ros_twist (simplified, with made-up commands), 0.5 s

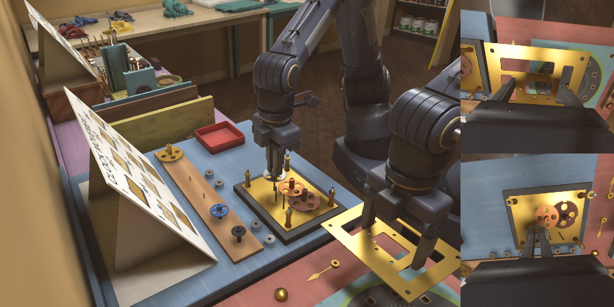R 460 -80 87, 0 0 -100, -2 100 0, 11. L 431 209 104, 0 0 -100, -1 100 0, 88. Base. Camera 835 442 553, -38 -74 -55, -87 48 -5

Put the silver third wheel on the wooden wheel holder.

right_twist: {linear: {x: 0.043, y: -0.024, z: 0.045}, angular: {x: 0.00, y: 0.00, z: 0.00}}
right_gripper: {position: 0.000}
left_twist: {linear: {x: 0.000, y: 0.000, z: 0.000}, angular: {x: 0.00, y: 0.00, z: 0.00}}
left_gripper: {position: 0.078}
cmd_vel: {linear: {x: 0.000, y: 0.000}, angular: {z: 0.000}}
